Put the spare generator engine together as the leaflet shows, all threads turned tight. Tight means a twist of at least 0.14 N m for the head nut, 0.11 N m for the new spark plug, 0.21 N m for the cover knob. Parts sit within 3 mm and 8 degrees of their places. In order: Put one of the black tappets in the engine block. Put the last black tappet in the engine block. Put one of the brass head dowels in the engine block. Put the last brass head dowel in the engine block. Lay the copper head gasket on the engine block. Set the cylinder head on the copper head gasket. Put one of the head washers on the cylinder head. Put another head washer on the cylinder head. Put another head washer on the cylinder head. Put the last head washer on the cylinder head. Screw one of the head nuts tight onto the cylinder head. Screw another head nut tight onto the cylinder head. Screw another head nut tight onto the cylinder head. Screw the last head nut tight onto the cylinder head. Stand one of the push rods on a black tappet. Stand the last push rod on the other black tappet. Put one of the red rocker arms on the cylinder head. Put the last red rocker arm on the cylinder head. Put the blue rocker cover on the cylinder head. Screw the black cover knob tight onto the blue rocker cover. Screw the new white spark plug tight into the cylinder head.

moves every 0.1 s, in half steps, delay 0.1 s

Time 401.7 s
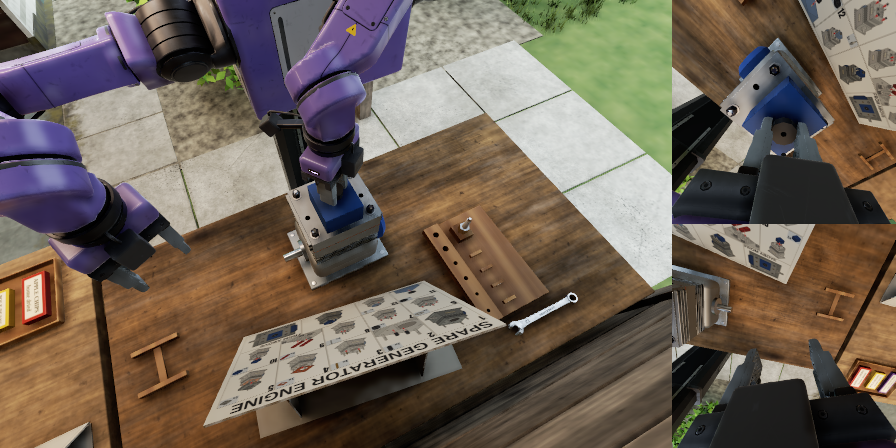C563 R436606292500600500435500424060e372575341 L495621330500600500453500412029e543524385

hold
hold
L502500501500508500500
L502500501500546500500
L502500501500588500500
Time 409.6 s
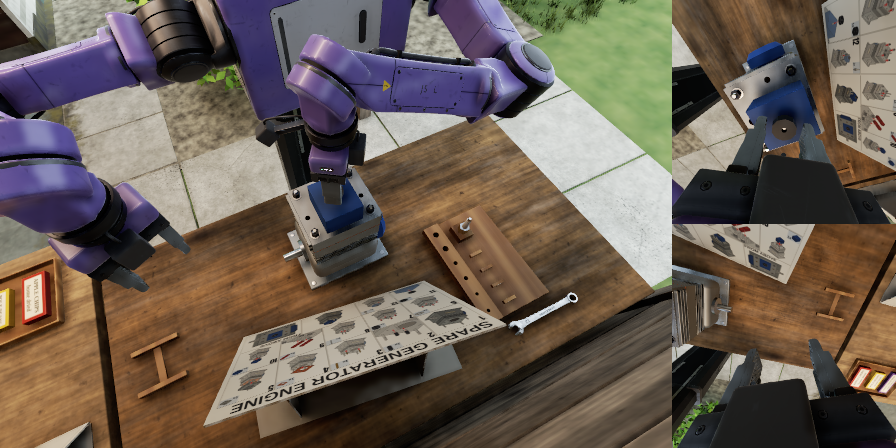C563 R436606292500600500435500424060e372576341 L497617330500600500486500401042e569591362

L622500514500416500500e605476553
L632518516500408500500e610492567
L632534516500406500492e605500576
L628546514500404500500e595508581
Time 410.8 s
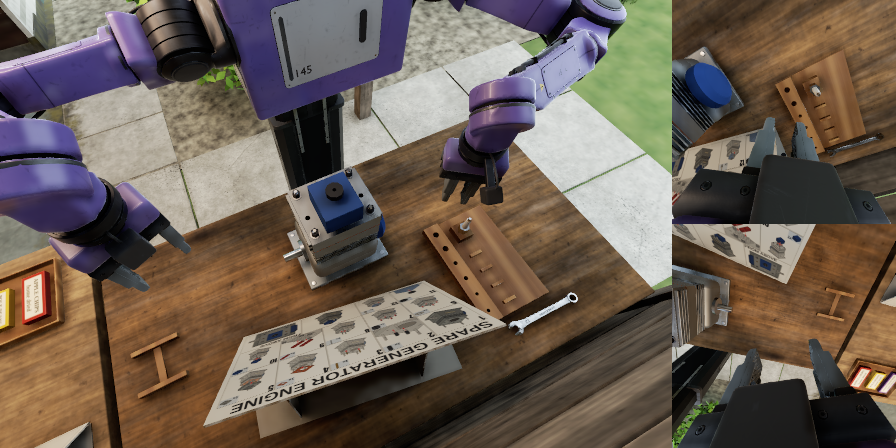C563 R436606292500600500435500424060e372576341 L555638336500600500599500486024e610595399

L571590508500422500500e513526553
L552574507500438500500e506526538
L532550505498458499500e504514525
Le501508511
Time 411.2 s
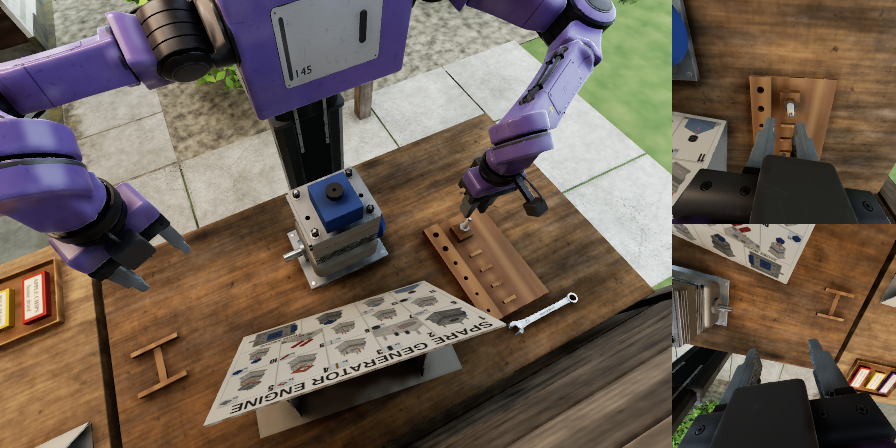C563 R436606292500600500435500424060e372575341 L568654337500600500594500534024e613599408

L504510499
hold
hold
hold
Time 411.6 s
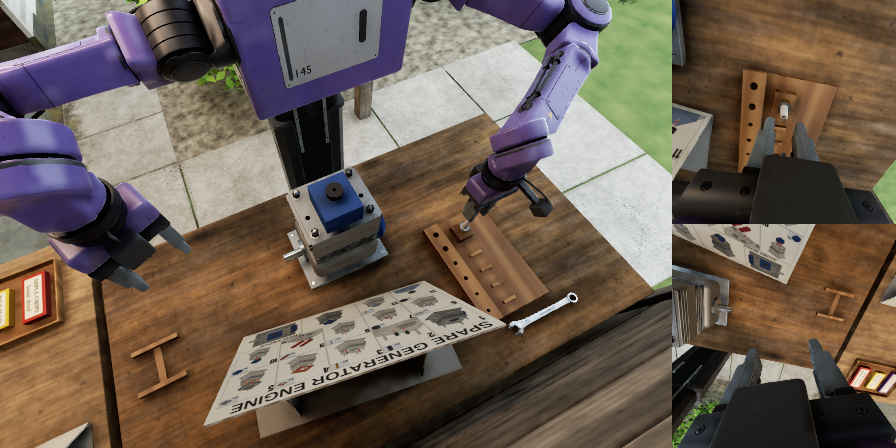C563 R436606292500600500435500424060e372575341 L570657337500600500590500543024e613600410

L499518502500506500500
L499536502500510500500
L499550502
L500548500
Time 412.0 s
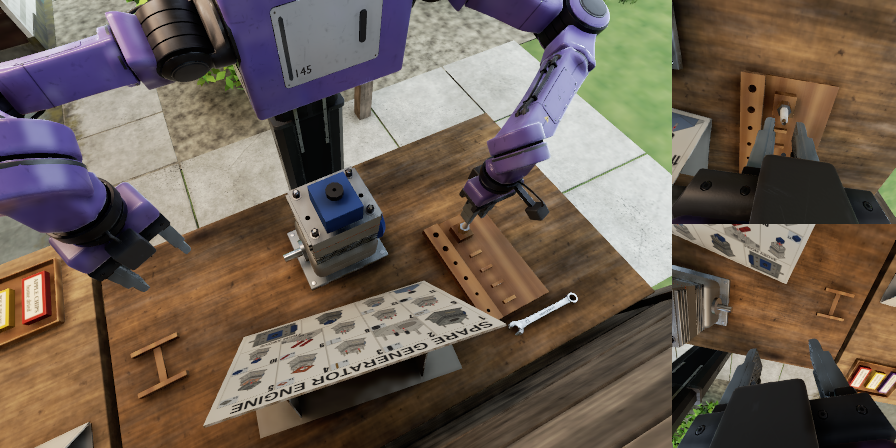C563 R436606292500600500435500424060e372575341 L569661337500600500592500540024e612601410

L502532501
hold
L500504500500500500500
hold
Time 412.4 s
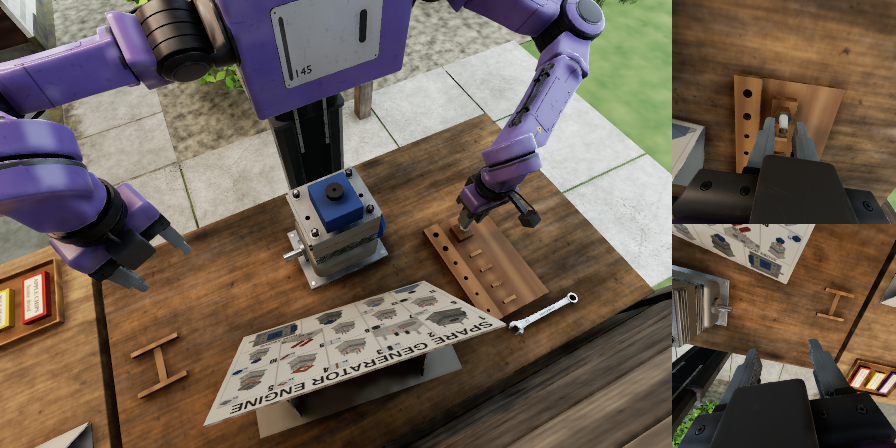C563 R436606292500600500435500424060e372575341 L570666337500600500592500539024e612604410

L500500500500500500496
hold
L500500500500500500496
hold
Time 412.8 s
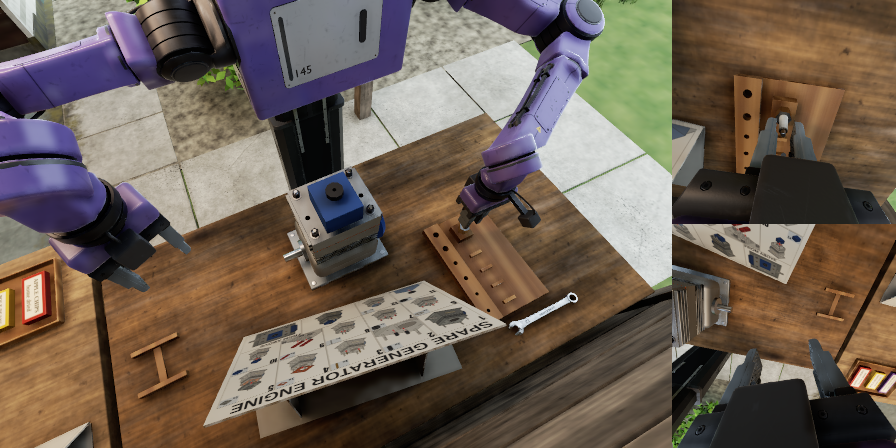C563 R436606292500600500435500424060e372575341 L570666337500600500592500539015e612604410

L500500500500500500496
hold
L500498500500500500497
hold
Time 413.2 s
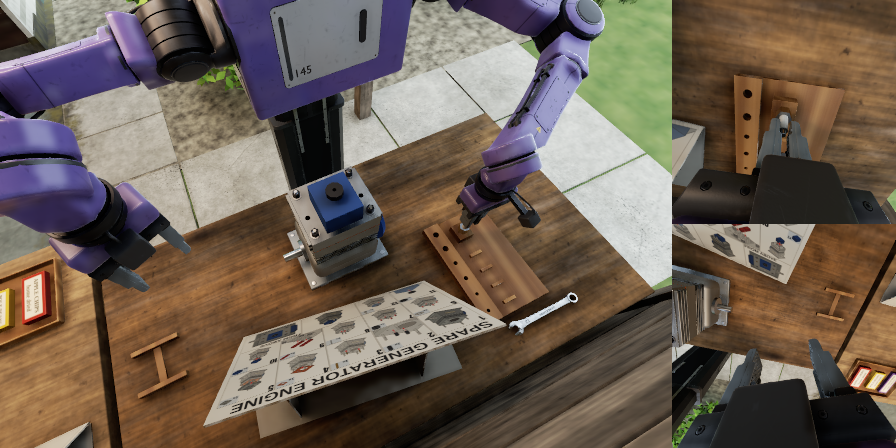C563 R436606292500600500435500424060e372575341 L570666337500600500592500539010e612604410

L499500502500500500497
L500500500
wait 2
L500478500e502496501
L497458503500494500500e504486499
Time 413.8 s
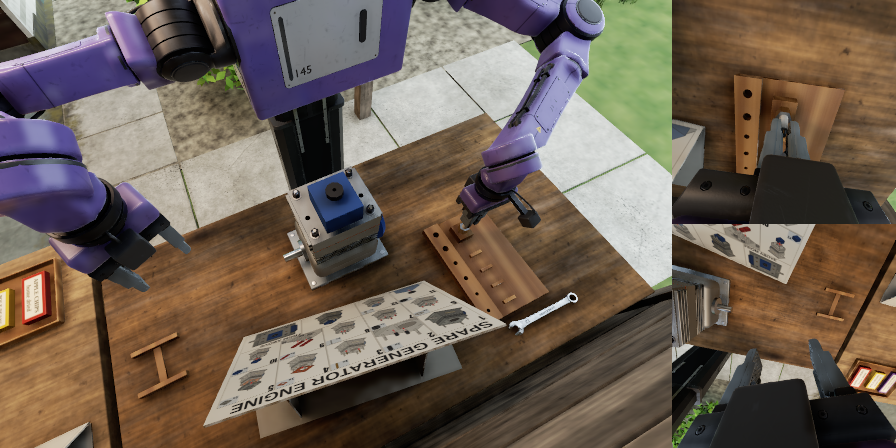C563 R436606292500600500435500424060e372575341 L570666337500600500592500539009e612604410

L489434520500466500500e510474508
L477422536500430500500e516458514
L464412555500398500500e519448519
L455408565502382501500e518440517
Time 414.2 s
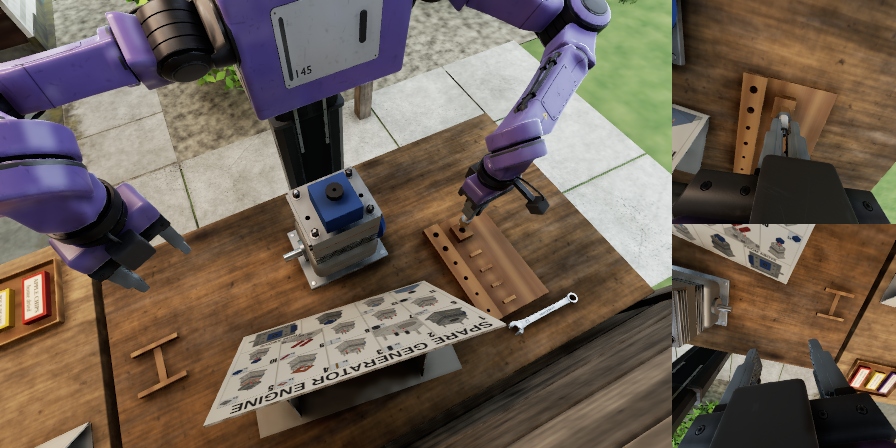C563 R436606292500600500435500424060e372575341 L568657340500600499585500553009e613600411

L448406567502374501500e516436514
L441408567502372501500e509434503
L436410563502372501500e504432493
Re500500500 L431412561502372501500e501426485
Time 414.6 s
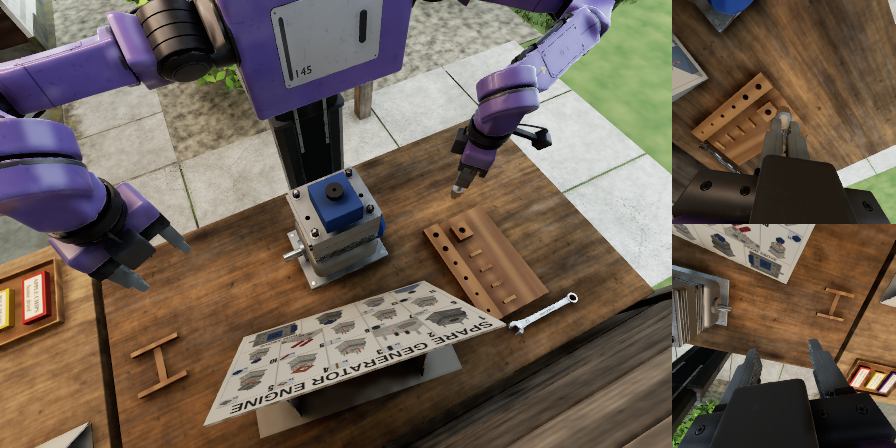C563 R436606292500600500435500424060e372575341 L560641350500600499531501595009e616590413

L426412557502372501500e494420475
L419414552502372501500e488410466
L413418544502372501500e478404454
L407422538502372501500e467394448
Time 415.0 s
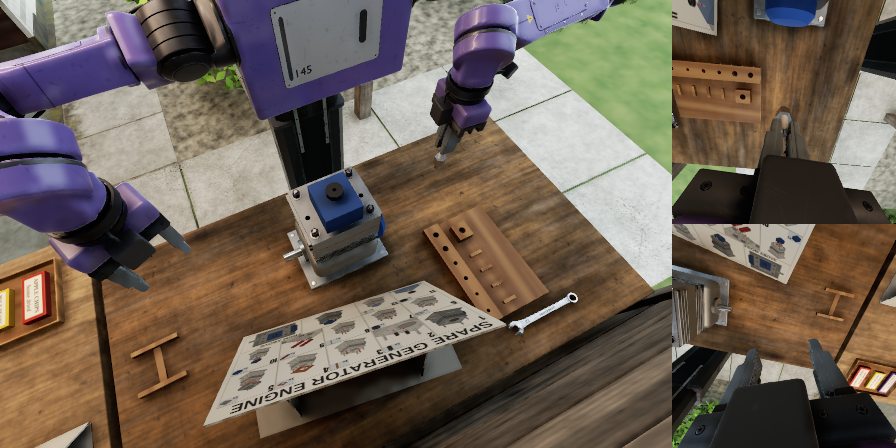C563 R436606292500600500435500424060e372575341 L548627360500600499458501591009e615577410

L400426527502372501500e449386440
L393434516502372501500e433380437
L386444501499372502500e416380435
L382456487499372502500e401384438
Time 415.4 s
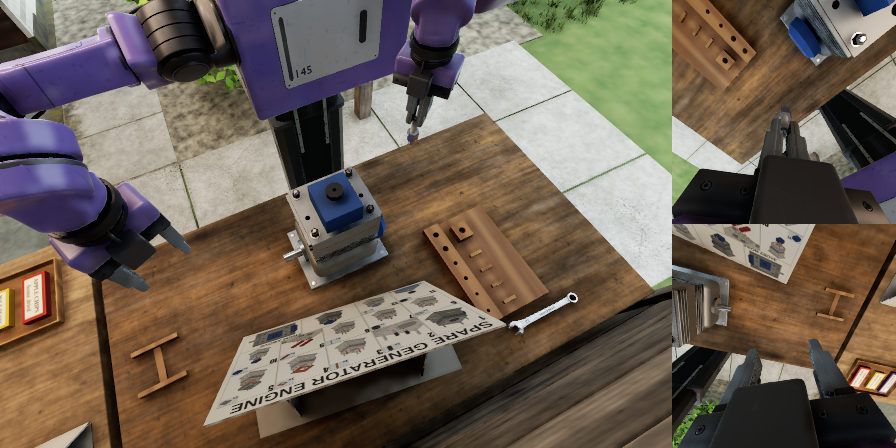C563 R436606292500600500435500424060e372576341 L532614365501600500408501539009e608558400

L381470472499372502500e387394440
L381484457501372503500e377406445
L387500442499372502500e371420451
L392514431499372502500e367436457
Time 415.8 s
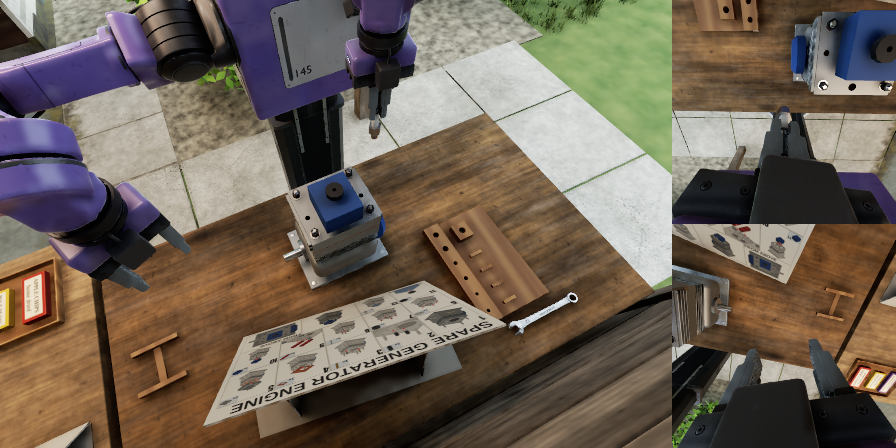C563 R436606292500600500435500424060e372575341 L512608362501600500406501466009e590539390

L401526426499374502500e360440471
L412536423497378501500e343434495
L434538433497396501500e349440514
L455536447496420501500e380458518
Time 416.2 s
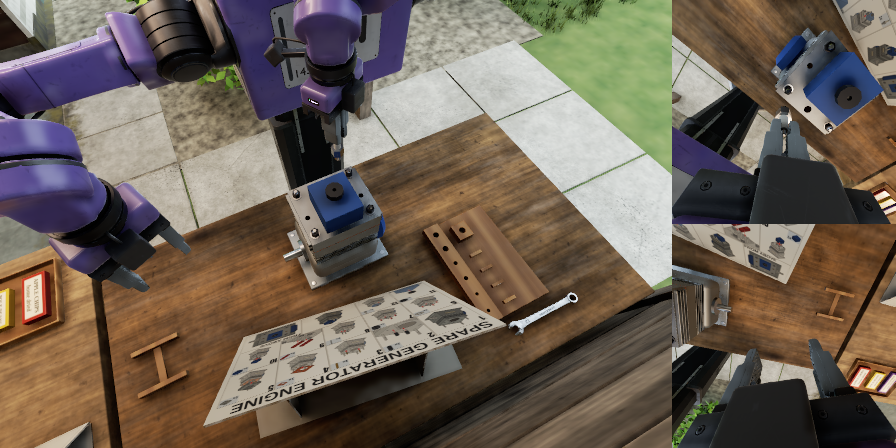C563 R436606292500600500435500424060e372575341 L495611351501600501452502412009e566528385

L476524466497452501500
hold
hold
hold
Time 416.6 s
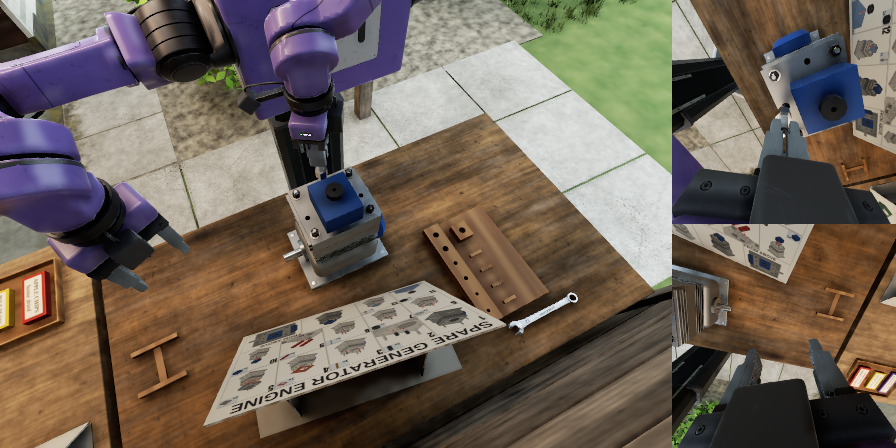C563 R435606292500600500435500424060e372576341 L489616344501600501487501401009e550523387

L500500500497500501500
hold
hold
hold
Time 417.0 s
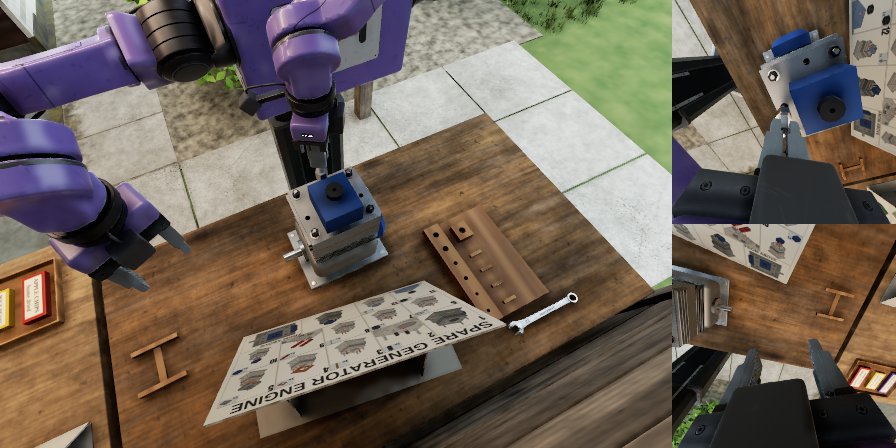C563 R436606292500600500435500424060e372576341 L489616344500600500487500401009e550523387

L500506500
L500512500
L498518499
L498518499
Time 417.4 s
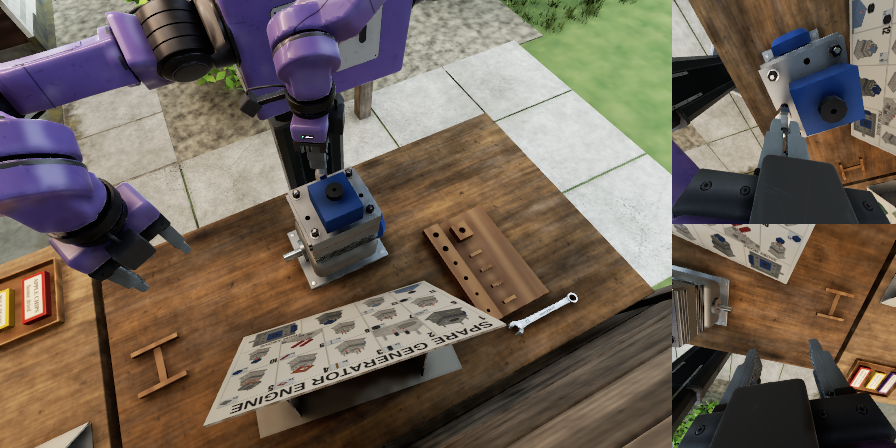C563 R436606292500600500435500424060e372576341 L489618344500600500487500401009e550523387

L500516500
L500514500
L502514501
L500514500
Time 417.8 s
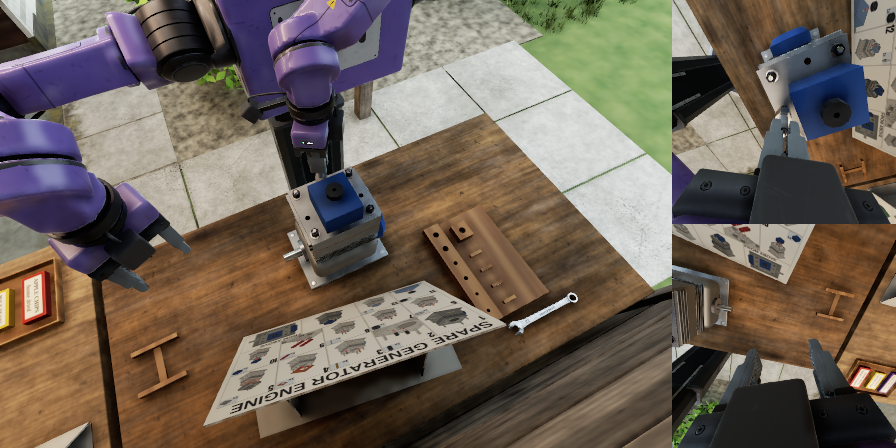C563 R436606292500600500435500424060e372576341 L489620344500600500487500401009e549524386

hold
L500504500
hold
hold
L500502500500546500500e521518482
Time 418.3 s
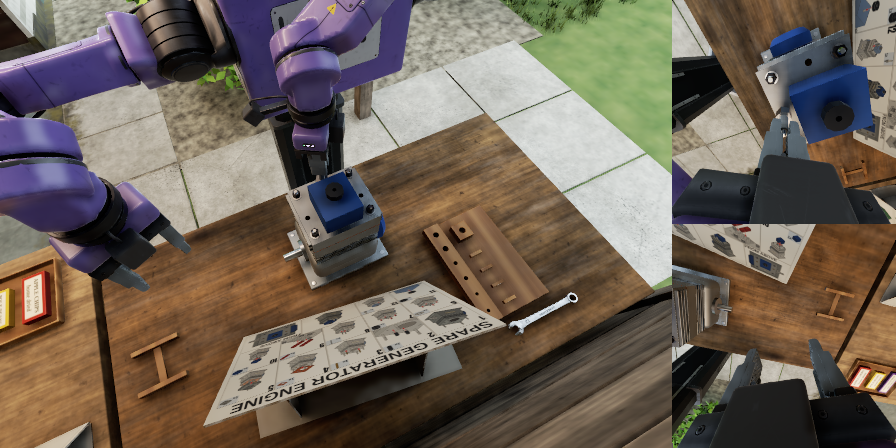C563 R436606292500600500435500424060e372576341 L489622344500600500487500401009e548524385

L499502502500590500500
L499502502500628500500e555548456
L499502502502638501500
L499502502502642501500e557562452
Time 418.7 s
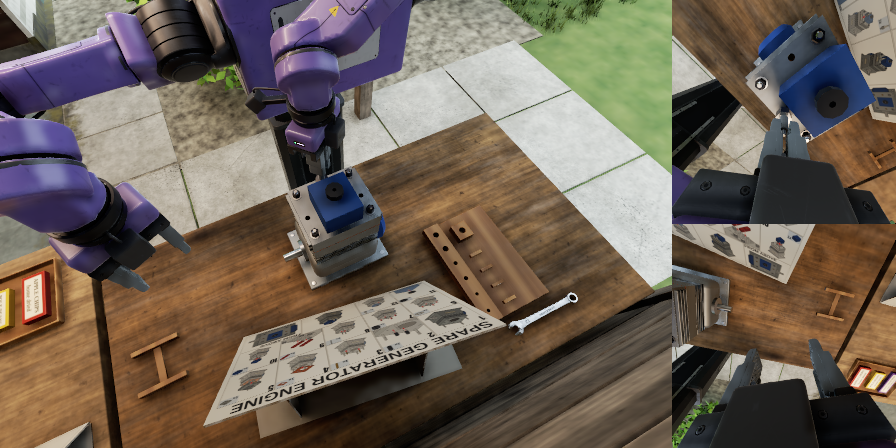C563 R436606292500600500435500424060e372576341 L489622344500600499450500413009e553528382

L499502502502642501500
L499502502500642500500e548570457
L501502503500642500500
L501502503502642501500e540574463
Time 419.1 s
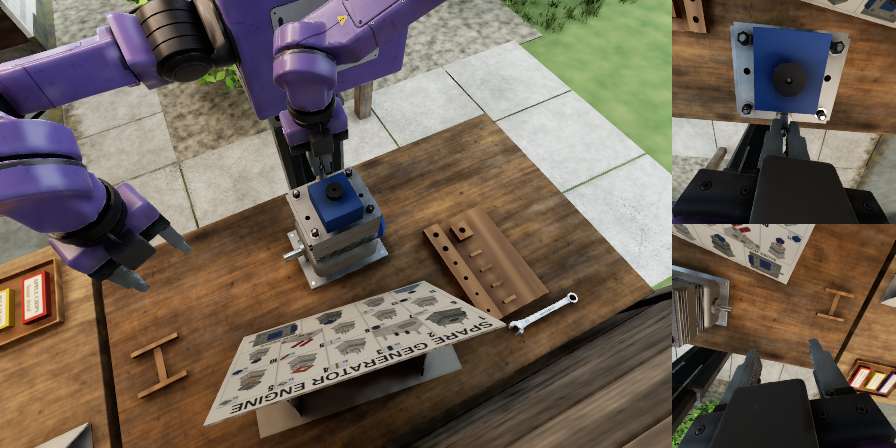C563 R436606292500600500435500424060e372576341 L489622344501600500403500478009e562538374

L501502503502642501500
L501502503502642501500e532576469
L501502503502642501500e526576473
L501502503502642501500e524580474
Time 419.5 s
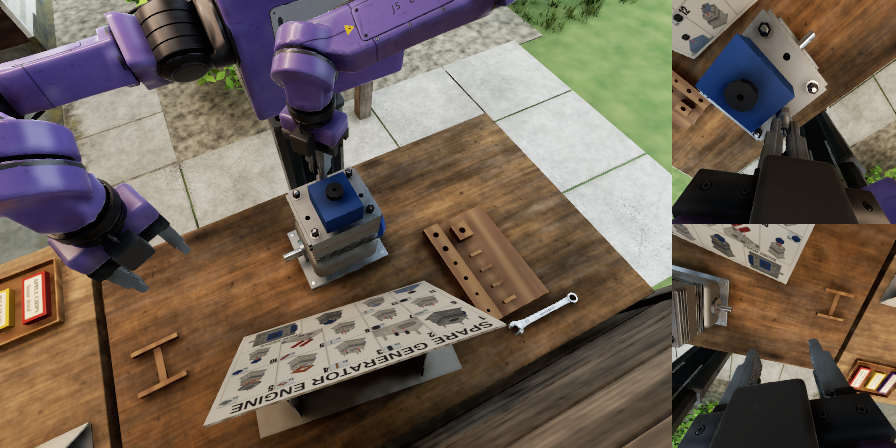C563 R436606292500600500435500424060e372575341 L489622344501600500417501556009e567549369

L501502503502642501500
L502502501502642501500e515578480
L502502501500642500500
L502502501500640500500e505578485
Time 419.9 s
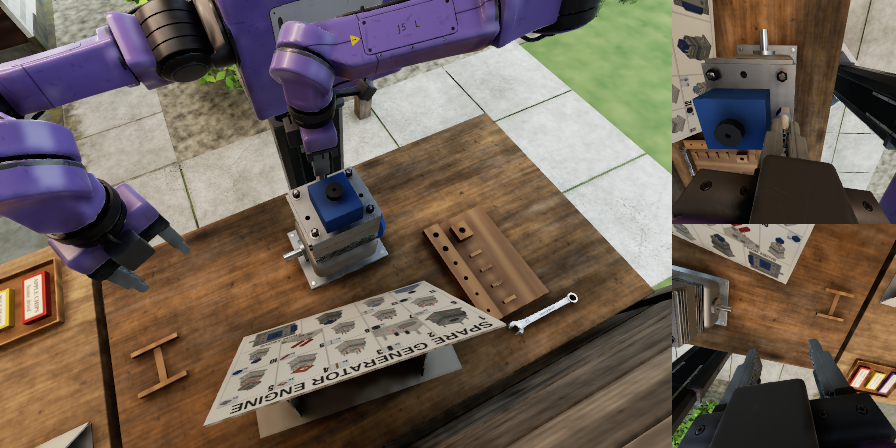C563 R436606292500600500435500424060e372575341 L489622344501600500485500599009e570561365

L502502501500640500500
L502502501502642501500e499576489
L502502501502642501500e497580490
L503502499500642500500
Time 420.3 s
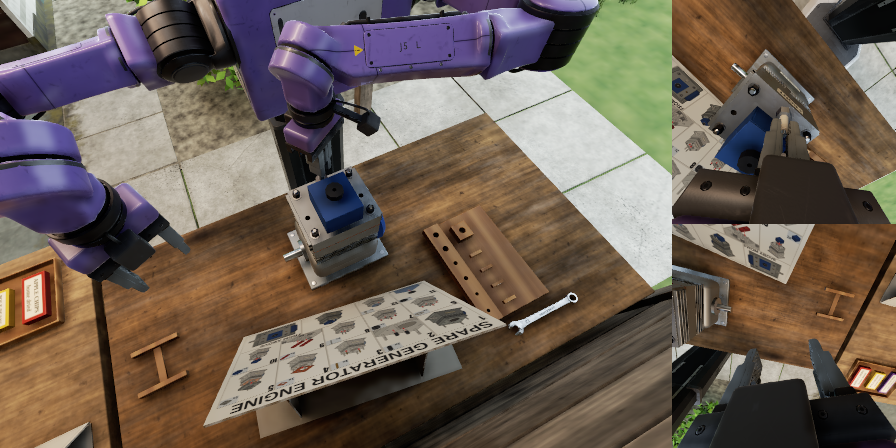C563 R436606292500600500435500424060e372576341 L489622344500600500561500579009e571573363

L501502498500642500500e487576495
L501502498500642500500
L501502498500642500500e481574500
L500502500499642502500e485558501
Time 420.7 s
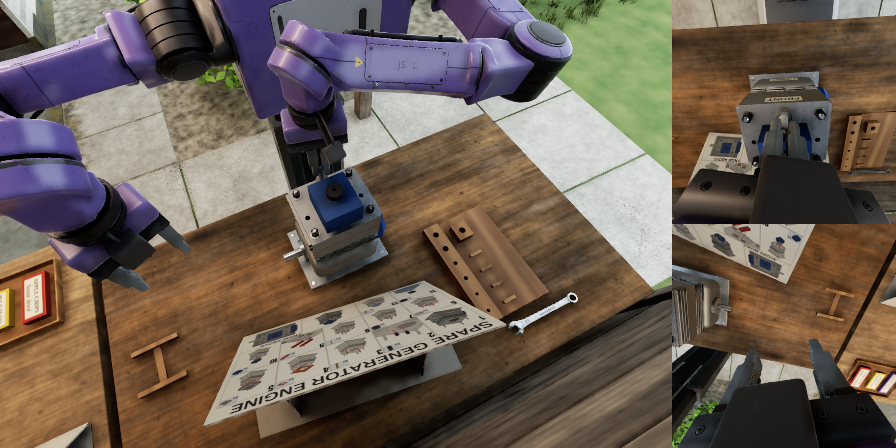C563 R436606292500600500435500424060e372575341 L489622344501600500600499509009e569585362

L500502500499642502500e493536502
L500502500499640502500e497516501
L498502499500640500500e496514501
L498502499500642500500e496512501
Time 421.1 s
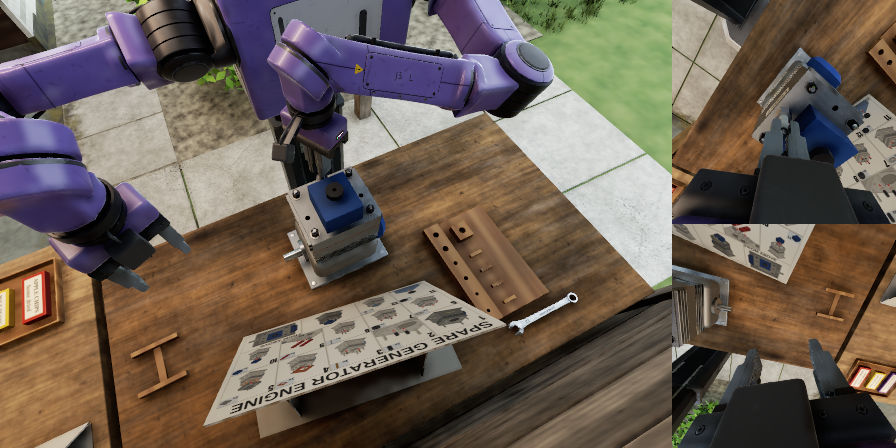C563 R436606292500600500435500424060e372576341 L489622344500600500574499433009e567592362

L500502500502642501500e497512501
L499502502502642501500
L499502502500634500500
L499502502500596500500
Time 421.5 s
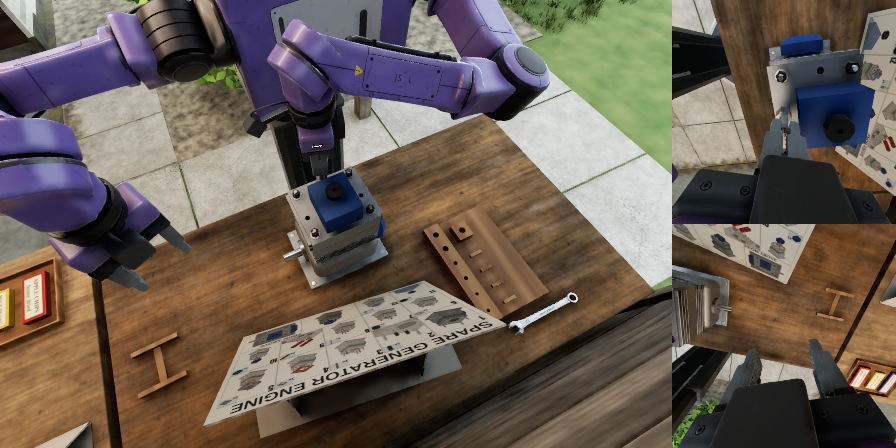C563 R436606292500600500435500424060e372576341 L489622344500600500502500400009e567594362

L500502500500552500500
hold
hold
hold
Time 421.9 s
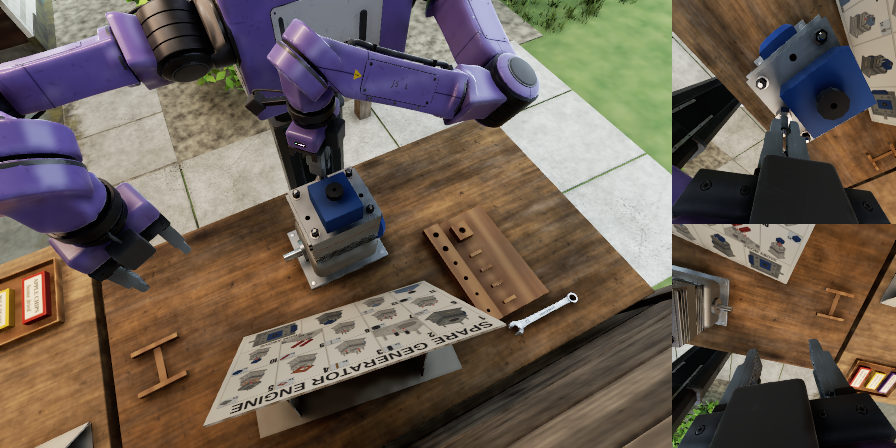C563 R436606292500600500435500424060e372576341 L489622344500600500461500408009e565597362

hold
L498502499500500500511
hold
hold
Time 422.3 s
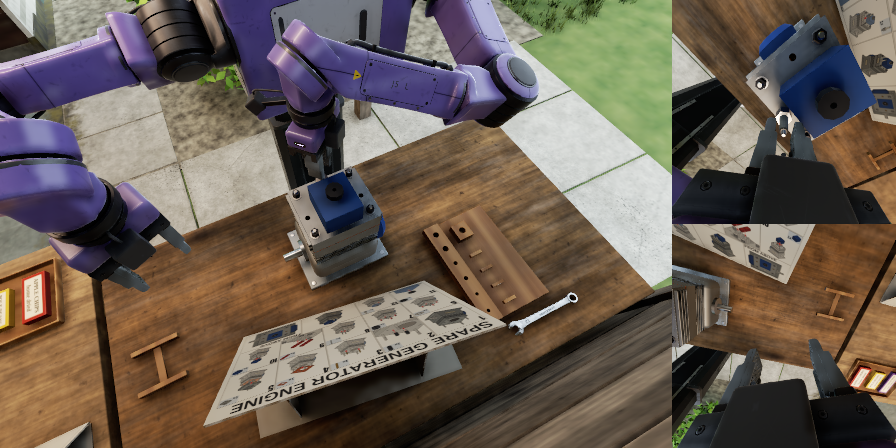C563 R436606292500600500435500424060e372576341 L489622344500600500460500408020e565597362

hold
L502500501500474500500e502500501
L502500501500430500500
L502500501500388500500
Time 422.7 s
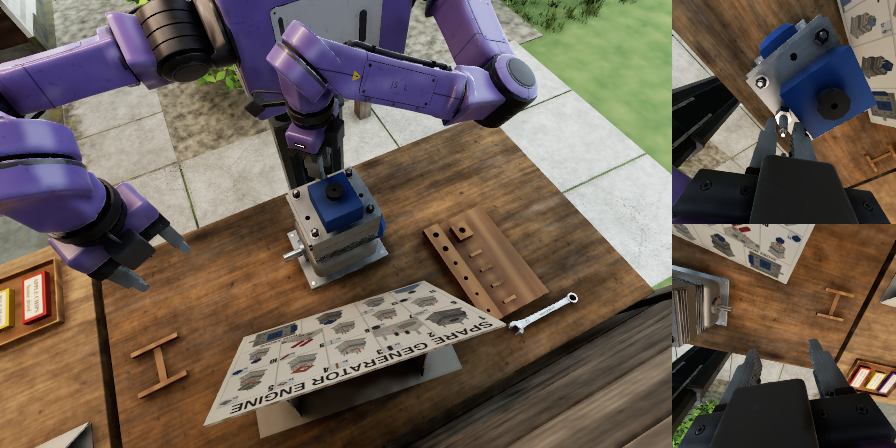C563 R436606292500600500435500424060e372576341 L489622344500600500467500406020e565598362

L502498501500366500500
L503498499499358502500e522438499
L502498501499358502500
L502498501499358502500
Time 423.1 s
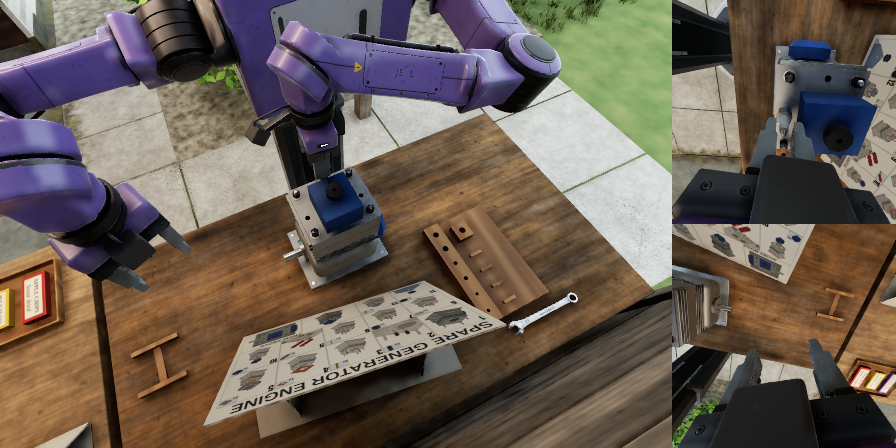C563 R436606292500600500435500424060e372575341 L489622344500600500541500409020e568589361

L501500503500358500500e511428504
L500498500500358500500
L500500500500356500500e504432508
L500498500500356500500
